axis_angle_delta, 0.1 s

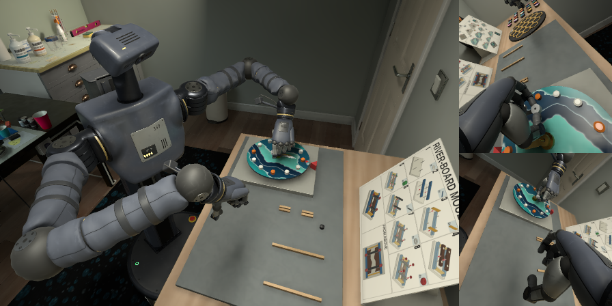R 485 -9 184, 0 0 -100, -10 100 0, 28, tips 16 18 106, 16 77 107, 6 44 74, -10 40 66, -21 39 59. L 393 330 102, -8 -6 -100, -57 82 -1, 5, tips 18 -32 106, 18 -60 108, 7 -45 63, -10 -43 56, -22 -42 51. Base. Camera 816 -305 742, -56 53 -64, 72 69 -5

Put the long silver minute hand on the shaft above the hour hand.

right position: 0.0 0.0 0.0; thumb: 0.0 0.0 0.0; index: 0.0 0.0 0.0; middle: 0.0 0.0 0.0; ring: 0.0 0.0 0.0; little: 0.0 0.0 0.0
left position: -0.9 3.6 -0.4; rotation: 0.34 0.49 0.80 1.0; gripper: 0.2; thumb: 0.0 -0.1 -0.1; index: 0.1 0.4 -0.2; middle: 0.0 0.0 0.2; ring: 0.0 0.1 0.1; little: 0.1 0.1 0.1
